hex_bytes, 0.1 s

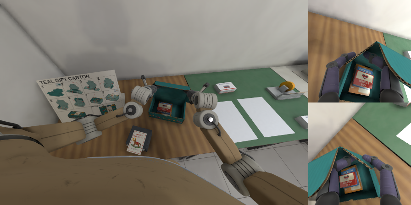R 217 493 400, 8 71 70, 77 40 -49, 14, tips 0 -16 143, 0 15 143. L -6 491 453, 21 63 75, 91 -41 8, 18, tips 0 17 143, 0 -17 144. Base. Head 14 55. Camera 657, 0 82 57, 100 0 0

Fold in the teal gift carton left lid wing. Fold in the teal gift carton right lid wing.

7DA7FA7F8823804872BDC8007ED80880081C8117DA7FF7FA7EB7F878BBD48008008008007F1805800800800800800
